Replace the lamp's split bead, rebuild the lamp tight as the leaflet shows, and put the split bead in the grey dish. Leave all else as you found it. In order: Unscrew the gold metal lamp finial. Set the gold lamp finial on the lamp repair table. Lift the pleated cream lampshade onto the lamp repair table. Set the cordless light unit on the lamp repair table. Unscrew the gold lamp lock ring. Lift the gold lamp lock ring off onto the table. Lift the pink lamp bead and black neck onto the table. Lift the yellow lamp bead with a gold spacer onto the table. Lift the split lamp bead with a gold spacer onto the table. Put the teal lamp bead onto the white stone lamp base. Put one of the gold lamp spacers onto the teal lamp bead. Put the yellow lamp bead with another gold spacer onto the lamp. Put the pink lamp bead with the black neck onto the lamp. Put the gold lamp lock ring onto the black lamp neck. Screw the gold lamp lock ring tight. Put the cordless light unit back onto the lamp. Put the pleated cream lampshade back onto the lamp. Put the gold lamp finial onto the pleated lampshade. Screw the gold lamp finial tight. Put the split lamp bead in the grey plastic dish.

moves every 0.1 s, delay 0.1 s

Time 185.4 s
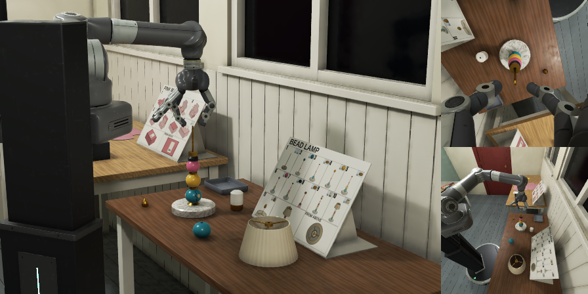C513 R478609804500600500400500492042t500466676i530625657m500532678r470624657e386532768

R500529500500501500500
R500529500
R500528499500501500500
R500524499
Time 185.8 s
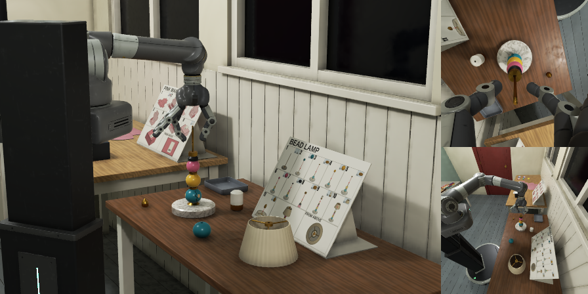C513 R478624804500600499400500494042t500466676i530624657m500532678r470624657e386543769

R500520500
R499515500
R500510500t500505500m500493499
Rt500511500m500488499
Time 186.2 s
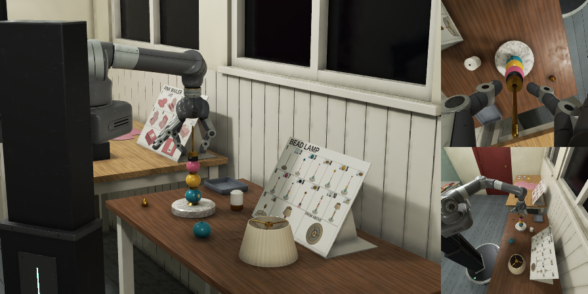C513 R477632804500600499400500494042t500466676i530625657m500532678r470624657e386548769

Rt500511501m500489500
R500500500t500502500i500499501m500496499r500499501
Rt500504498i500496504m500491496r500495505
Rt500508496i500493506m500483493r500493506
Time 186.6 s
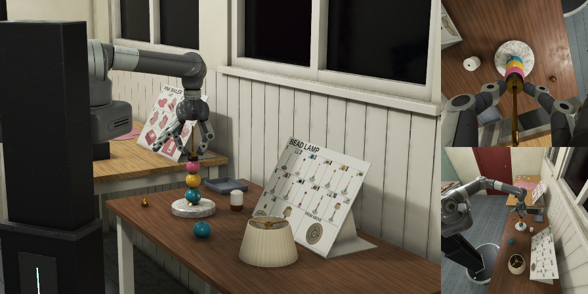C513 R477632804500600500400500494027t500474676i530624657m500524679r470624657e386548769

Rt500511496i500492507m500481493r500493506
Rt500512496i500490508m500481493r500492506
Ri500493505r500492506
R501499499501494500500i500494504r500492506
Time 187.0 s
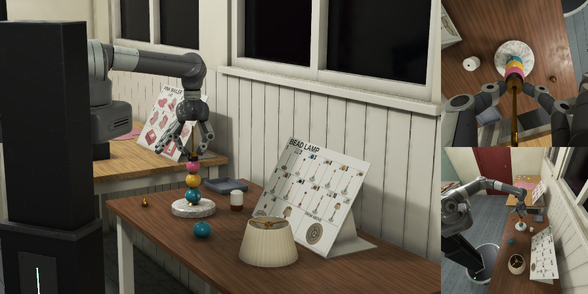C513 R477633804500600500400500494024t500475675i530615665m500522677r470617664e386548769

R501499499501475500500i500496503r500492505
R500499500500459500500i500495503r500492505e501485500
R500499500500452500500
R501499500500450500500i500498501r500493504
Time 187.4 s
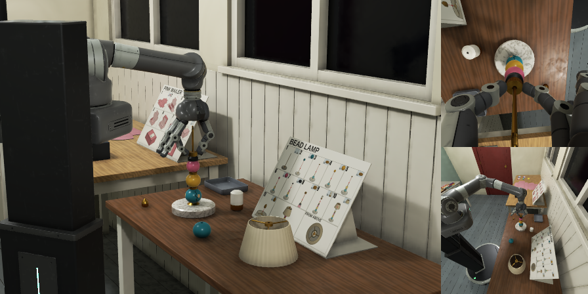C513 R477633804500600500408500460024t500475675i530609670m500523677r470607671e387544770

R501499500500449499500i500497501
R500499500500449499500i500496502e504480499
R500499500500450500500
R501499500500450500500i500495503r500498501
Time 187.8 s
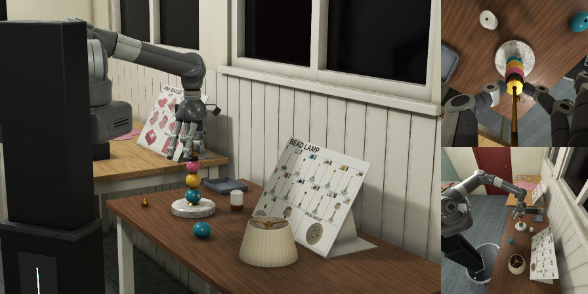C513 R477633804500600500464500407024t500475675i530604672m500523677r470600674e389534769

R501499500500449500500e509479498
R500499500500447500500
R500499500500447500500
R501499500500447500500e513478496
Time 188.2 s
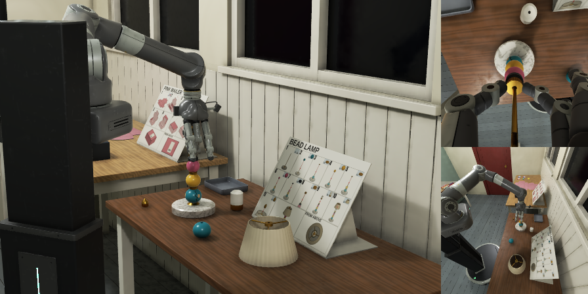C513 R477633804500600500552500415024t500475675i530599675m500523677r470599675e396521768

R501499500500447500500
R500499500500447500500
R500499500500447500500e516479495
R500499500500447500500
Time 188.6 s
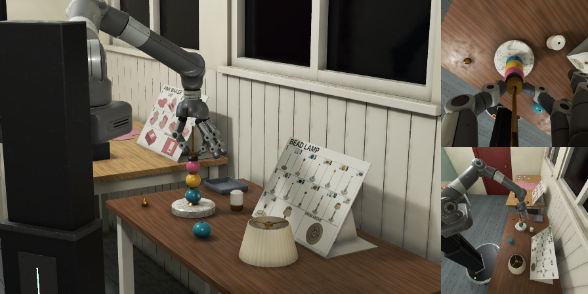C513 R477633804500600500596500471024t500475675i530599675m500522677r470599675e401513766

R500499500500447500500
R500499500500447500500e519482493
R500499500500447501500
R500499500500447500500
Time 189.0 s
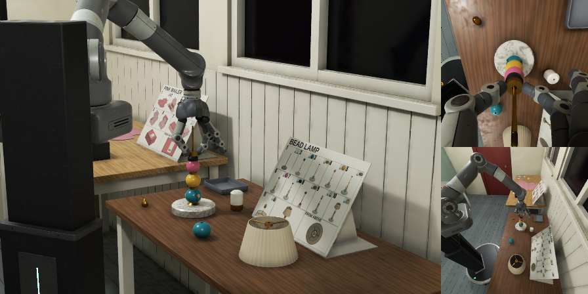C513 R477632804500600500580500560024t500475675i530599675m500522677r470599675e411503762

R500499500500447500500e519486492
R500499500500447500500
R500499500500447500500
R500499500500448500500
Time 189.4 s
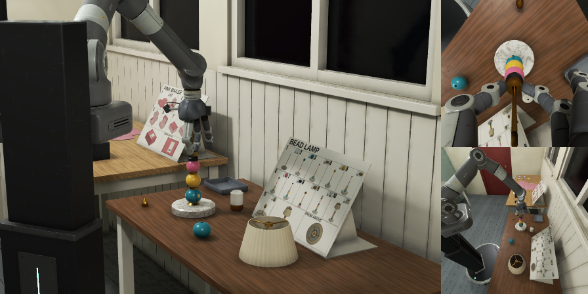C513 R477632804500600500509500600024t500475675i530599675m500522677r470599675e421496758

R500499500500448500500e519490491
R500499500499447500500
R500499500499447500500
R500499499500447501500
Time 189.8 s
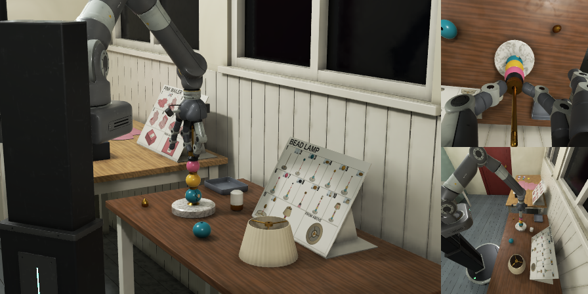C513 R477632804500600500432501574024t500475675i530599675m500522677r470599675e430492754

R500499499500447501500e520494490
R500499500500448500500
R500499500500450500500
R500499499500454500500t500509497m500485495r500499500
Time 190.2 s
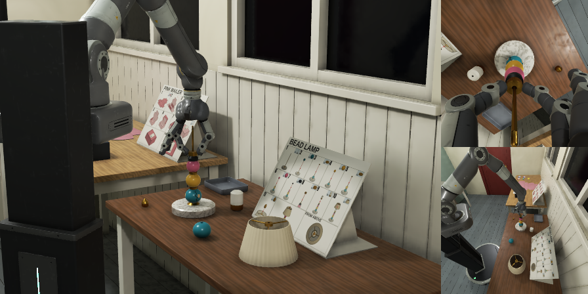C513 R477632804500600500401500510024t500475675i530599675m500522677r470599675e437490751

R501499500500472500500t500504499m500494499
R501499500500491500500t500499500m500501500r500501500
Rt500498500m500501500r500501500
Rt500496500m500502499
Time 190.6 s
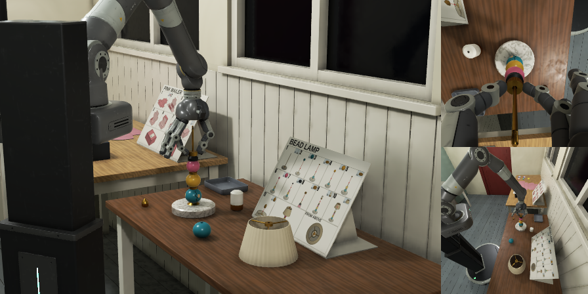C513 R477632804500600500406500465026t500474675i530599675m500524678r470598675e442489748

Rm500502499
R499500500500500500500
R499500500
Rt500499500i500507496r500507496
R500500500500506500500t500499500i500515491m500502501r500514491
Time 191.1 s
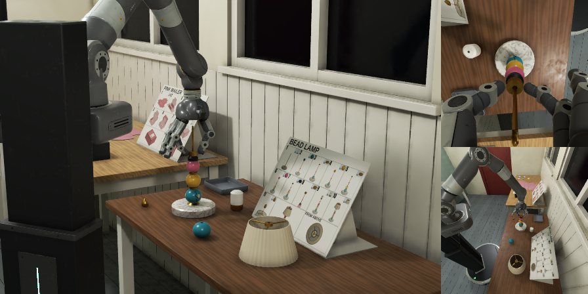C513 R477632804500600500406500466032t500471675i530599675m500527677r470599675e442489748

R500500500500518500500t500499500i500515490r500515491e491500504
R500500500500531500500t500499500i500514490r500515490
R500500500500544500500i500512491r500513490
R500500499500551500500i500511492r500507494e479504510
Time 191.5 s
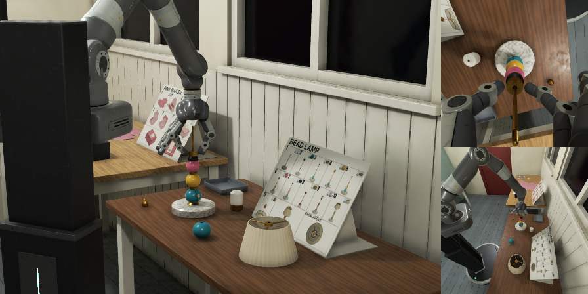C513 R478632804500600500400500492035t500470675i530613666m500528678r470615665e439490750

R500500499500553500500t500499500i500507494r500505496
R499500500500553500500r500505496
R500500500500553500500i500502498e477508510
R501500500500553499500i500504496
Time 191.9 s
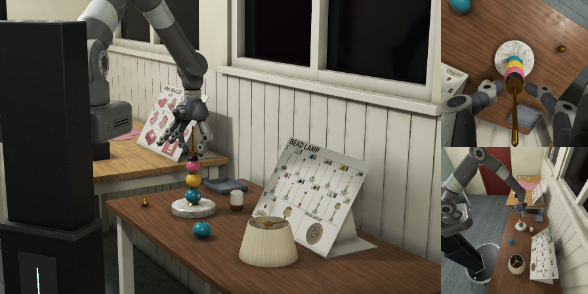C513 R477632804500600500426500568036t500469675i530622660m500528678r470622660e430492754

R500500500500553500500r500502498
R500500500500552500500
R500500499500552500500e477513510
R499500500500552500500r500503497
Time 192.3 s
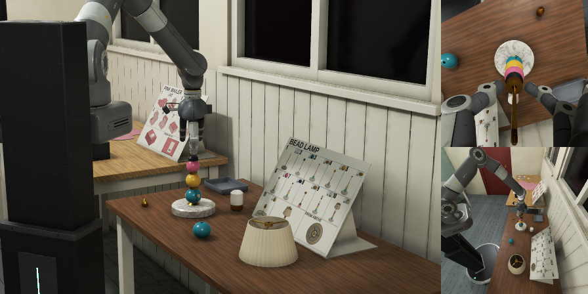C513 R478632804500600500501500600036t500469675i530622660m500528678r470623659e421496758

R499500500500553500500
R501500500500553500500
R501500500500553500500e479518509
R500500500500553500500
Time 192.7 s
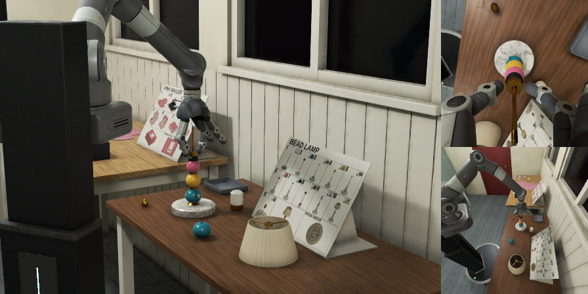C513 R478632804500600500581500558036t500469675i530622660m500528678r470622659e408505763

R499501500500552500500
R500501499500552500500e481521507
R501500499500553500500
R500500500500553500500
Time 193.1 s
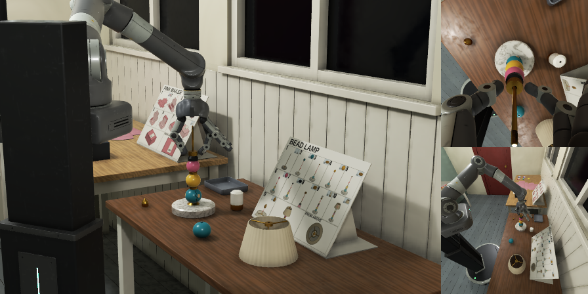C513 R478632804500600500599500490036t500469675i530622660m500528678r470622659e402512766

R500500500500553500500e484523505
R500500500500553500500
R500501500500552500500
R500501500500552500500e488524503
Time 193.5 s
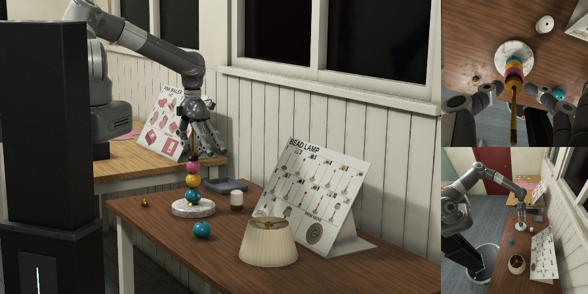C513 R477632804500600500559500419036t500469675i530622660m500528678r470622659e395522768

R500500500500551500500
R500500500500550500500
R500500500500550500500
R501500500500550500500e492524501
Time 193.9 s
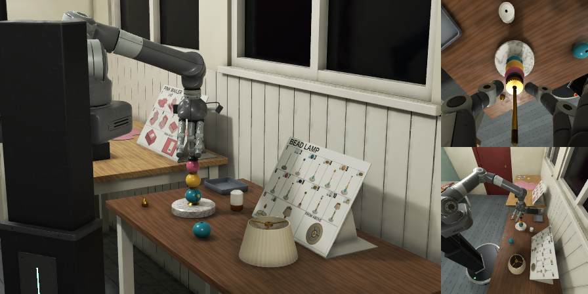C513 R477632804500600500482500402036t500469675i530622660m500528678r470622659e390531769

R501500500500551500500
R500501500500548500500
R500500500500540500500
R500500499500530500500t500504500i500503497m500496500r500503498
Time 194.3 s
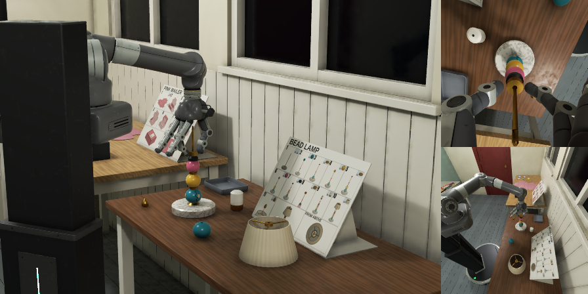C513 R477632804500600500418500443036t500469675i530622660m500528678r470622659e387541769

R500500500500515500500t500509500e498508501
Rt500506500m500496500
Rm500496500
Rt500498500m500499500
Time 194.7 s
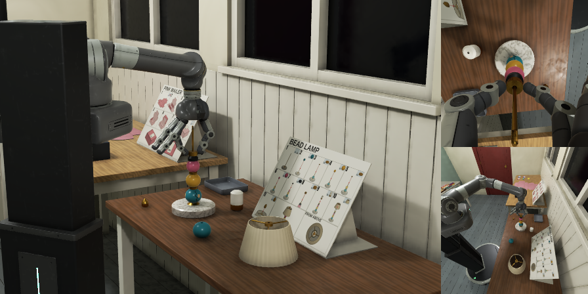C513 R477632804500600500405500468028t500474676i530621660m500525678r470624657e387545769

Rt500503499i500503498m500495498r500499501
Rt500507498i500499501m500490497r500494505
R500500500500495500500t500511497i500494504m500486495r500493506
R501500500500478500500i500492506r500492506
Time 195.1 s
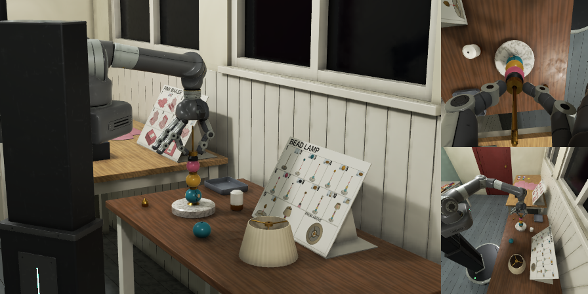C513 R477632804500600500407500464025t500475675i530620661m500523677r470620660e387545769

R500499500500461500500i500492506r500492506
R500499499500452500500i500492505r500492506e504482500
R500500499500450500500i500492505m500486496r500492505
R500499500500449500500i500492505r500492505
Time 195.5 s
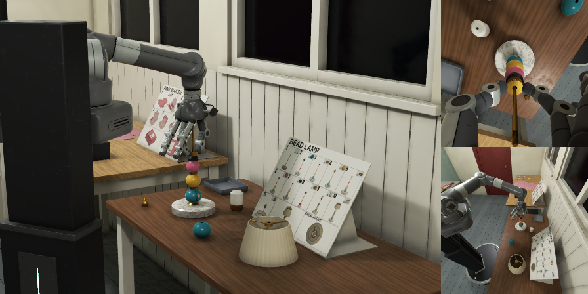C513 R477632804500600500451500413024t500475675i530610668m500523677r470611667e389536769

R500499500500449500500i500492505r500492505
R500500500500449500500i500492505r500492505e507479498
R500499499500448500500i500492504r500492505
R501499500500447500500i500493503r500492504
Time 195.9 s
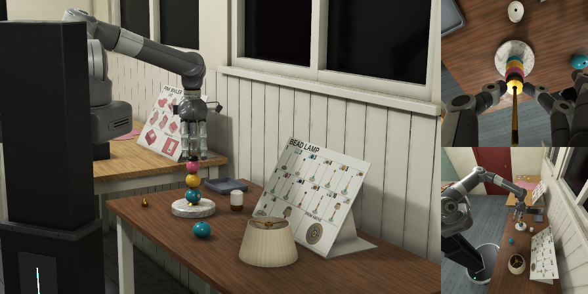C513 R477632804500600500519500402024t500475675i530602673m500523678r470603672e392529769

R501500500500447500500e512478497
R500499500500447500500i500496502r500496502
R501500500500447500500
R501500500500447500500e515479495
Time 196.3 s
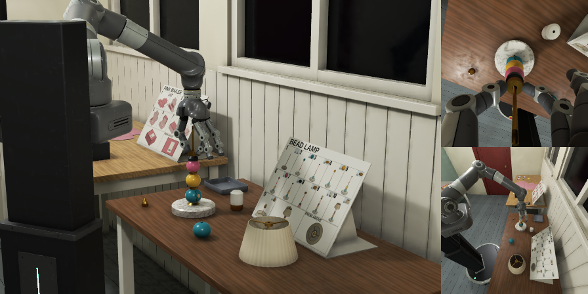C513 R477632804500600500586500448024t500475675i530596676m500523678r470596676e397518767

R501499500500447500500
R500500500500447500500
R500500500500447500500e517482493
R500499500500447500500
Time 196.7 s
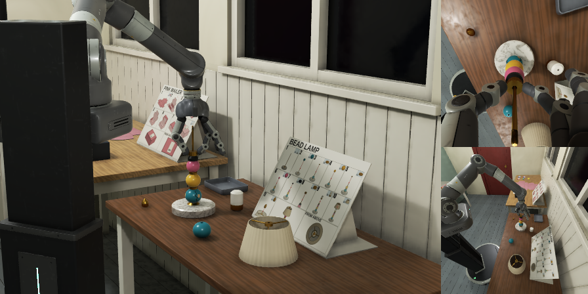C513 R477632804500600500596500529024t500475676i530594677m500523678r470596676e405508765

R500500500500447500500
R500500500500448501500e520485493
R500499500500447500500
R500500500500447500500
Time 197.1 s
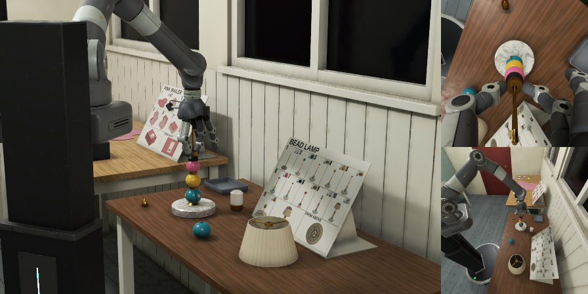C513 R477632804500600500533500594024t500475676i530594677m500523678r470596676e416498760

R500500500500448500500
R500500500500447500500e520490491
R500499500499447500500
R500499500499447500500
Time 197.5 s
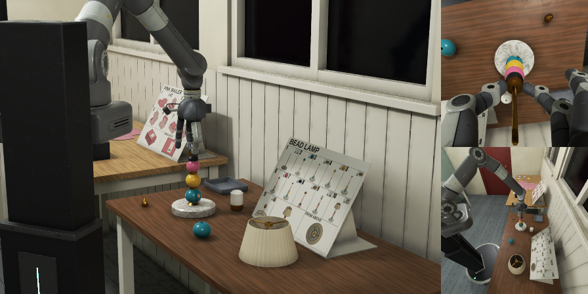C513 R477632804500600500462500593024t500475676i530594677m500523678r470596676e423494757

R500500500500447500500
R500500500500447500500e520493491
R500499500500447500500
R500500500500447501500
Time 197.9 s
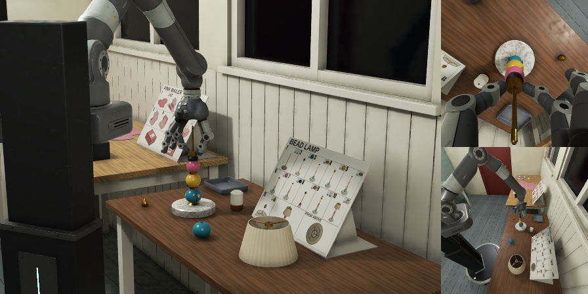C513 R477632804501600500406501534024t500475676i530594677m500523678r470596676e433491753

R500500499500448501500e519497491
R500500499500450500500e520497490
R500500499500455500500t500508498m500489497r500499500e530498485
R500500500500472500500t500503499m500496499e526499486
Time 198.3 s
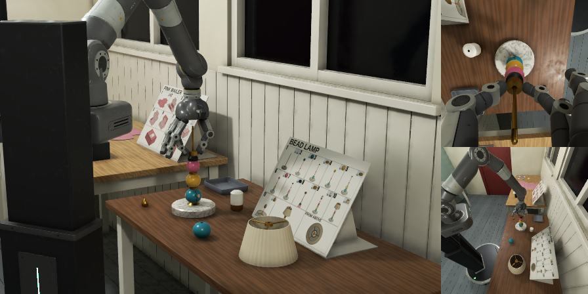C513 R477632804500600500410500456024t500475676i530594677m500523678r470596676e442489748

R501500500500490500500t500499500m500501500r500501500
R500500500t500498500m500502500r500501500
Rt500496500m500503500
Rt500496500m500504500
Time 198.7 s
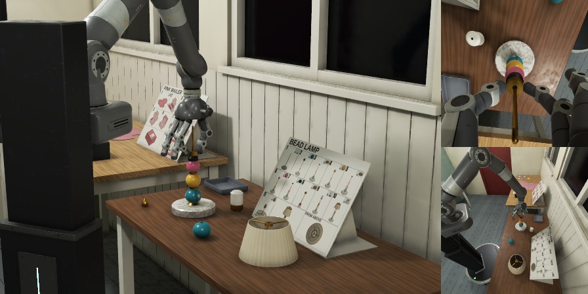C513 R477632804500600500419500441029t500473676i530594677m500526678r470596676e449489744

Rt500496500
Ri500514493r500513493
R500500500500502500500i500517491r500517490
R500500500500516500500i500521487r500516490
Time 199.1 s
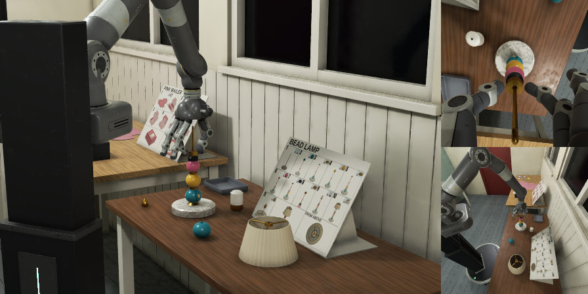C513 R477632804500600500419500442035t500470676i530601674m500529678r470602674e449489744

R500500500500533500500i500515489r500514490
R500500500500545500500i500514489r500513490
R500499500500551500500r500511492
R500499499500553500500i500506495
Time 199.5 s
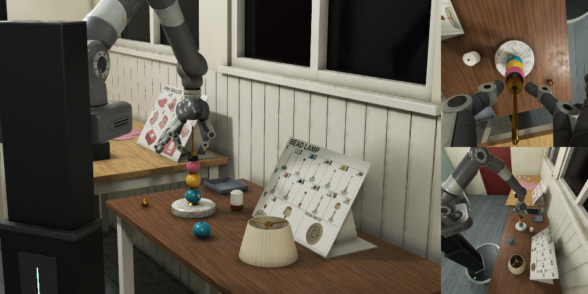C513 R477632804500600500400500493036t500469676i530620660m500529678r470620661e445489746

R500500499500553500500
R499500500500552500500r500501499e477504511
R499500500500552500500
R500500500500553499500
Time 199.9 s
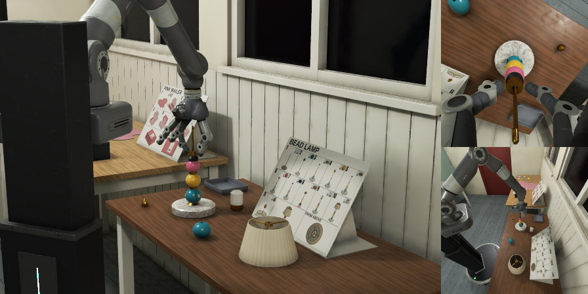C513 R477632804500600500435499576036t500469676i530624657m500529678r470623659e434490752

R501500500500553499500
R500500500500552500500
R499500500500553500500e478509511
R499500500500553500500
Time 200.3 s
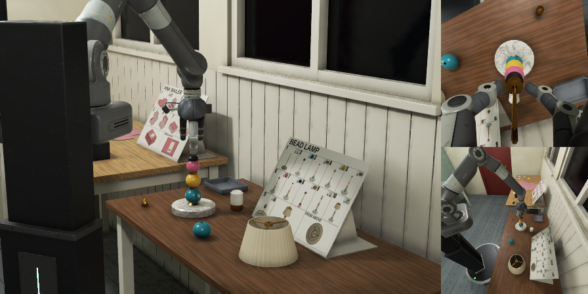C513 R477632804500600500503500600036t500469676i530624657m500529678r470623659e427493755

R500500500500552500500
R501500499500552500500e478514510
R500500500500553500500
R499501500500553500500
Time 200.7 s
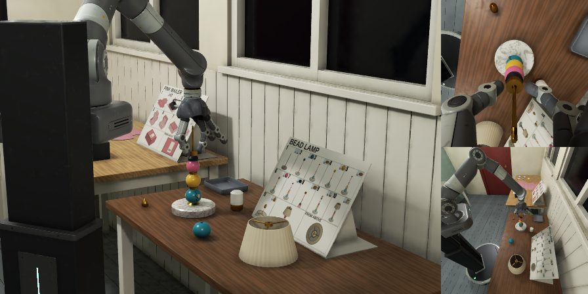C513 R478632804500600500576500565036t500469676i530624657m500529678r470623659e417498760

R500500500500552500500
R500500500500552500500e479518508
R500500500500553500500
R499501500500552500500
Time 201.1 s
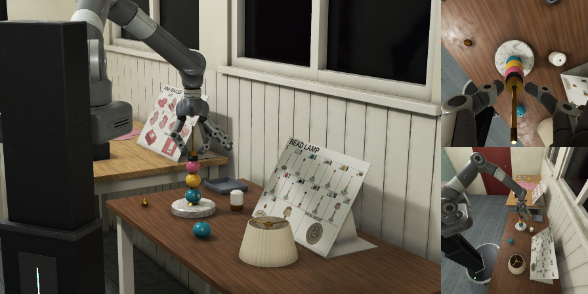C513 R477632804500600500599500487036t500469676i530624657m500529678r470623659e408505763

R500500499500552500500
R501500499500553500500e482523507
R500500500500553500500
R499501501500552499500
